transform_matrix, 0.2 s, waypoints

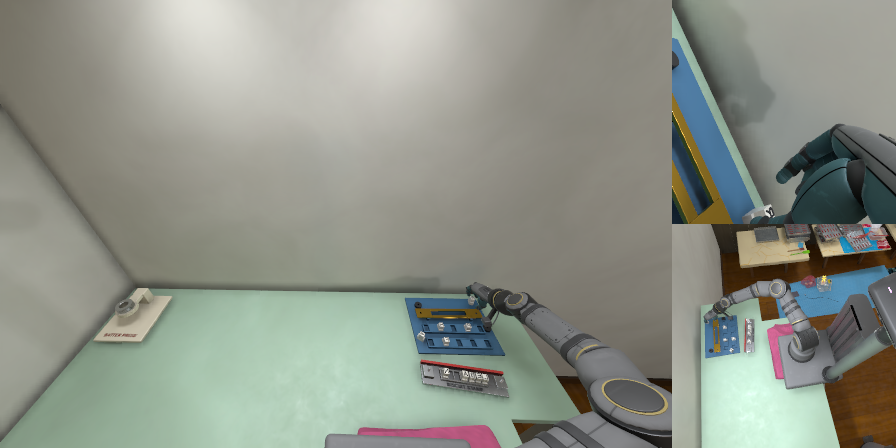R 560 -294 882, 26 -15 -96, 93 29 20, 21, tips 13 16 104, 13 63 106, 5 36 62. Base. Camera 27 161 1577, 81 3 -58, 3 -100 0
matrix: -0.248 0.935 0.256 0.560 0.945 0.291 -0.149 -0.294 -0.214 0.205 -0.955 0.882; gripper: 0.021; thumb: 0.013 0.016 0.104; index: 0.013 0.063 0.106; middle: 0.005 0.036 0.062
base: 0.000 0.000 0.000

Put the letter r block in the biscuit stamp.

matrix: -0.116 0.979 0.167 0.587 0.986 0.134 -0.098 -0.314 -0.118 0.153 -0.981 0.876; thumb: 0.013 0.015 0.104
